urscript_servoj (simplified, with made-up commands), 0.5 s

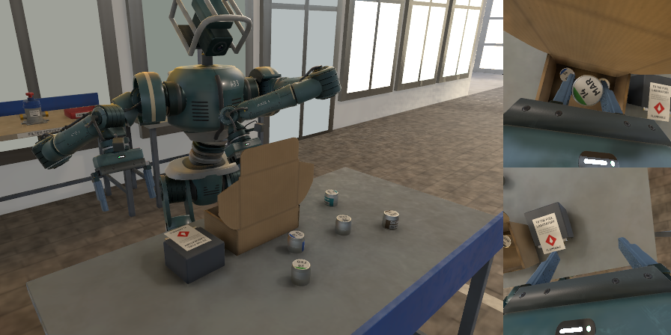R joints 18 65 -2 127 71 -97 21, 406 -342 198, 36 8 -93, 25 -97 1, 110. L joints 104 9 -107 127 67 -95 134, 366 28 174, 56 17 -81, 28 -96 -1, 45. Torso joints 401. Base. Camera 1292 -418 596, -85 39 -35, 42 91 0
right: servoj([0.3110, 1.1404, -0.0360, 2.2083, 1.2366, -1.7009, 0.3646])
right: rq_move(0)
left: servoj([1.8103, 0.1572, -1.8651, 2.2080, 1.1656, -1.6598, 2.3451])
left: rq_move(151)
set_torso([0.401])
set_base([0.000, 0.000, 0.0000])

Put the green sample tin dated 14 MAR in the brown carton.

right: servoj([0.3125, 1.1403, -0.0356, 2.2076, 1.2384, -1.7015, 0.3642])
left: servoj([1.7119, 0.0898, -1.9794, 2.1366, 1.0339, -1.6033, 2.3921])
left: rq_move(185)
set_base([0.000, 0.000, 0.0001])
